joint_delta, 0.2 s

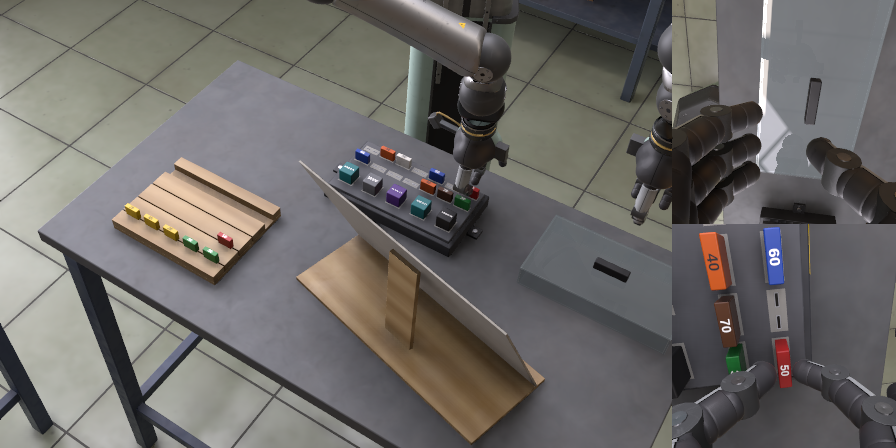R joints 81 7 -109 89 -68 -4 19, 442 18 928, -8 3 -100, -88 47 9, 10, tips 0 -14 144, 23 78 145, 0 13 146, -23 78 145. L joints 105 33 -124 82 -70 17 -69, 587 279 1055, -6 3 -100, 89 -45 -7, 29, tips 0 24 145, 23 -23 147, 0 -23 147, -23 -23 147. Torso joints 891. Base. Camera 1553 -99 2075, -65 -8 -76, -11 99 -1

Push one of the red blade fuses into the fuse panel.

R517525512539485505512503t500499500i500510495m500502500r500509495 L500499500500500500501501t500500500i500500500m500500500r500500500 B500500500
